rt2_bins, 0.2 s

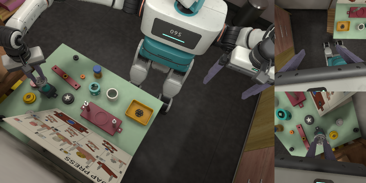R 505 -476 998, 0 0 -100, 73 -69 0, 25. L 350 225 1220, 0 0 -100, 0 -100 0, 128. Camera 745 -13 1758, -43 -5 -90, -36 92 12

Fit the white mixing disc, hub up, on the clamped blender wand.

0 128 128 129 128 128 128 205 128 128 128 128 128 128 0
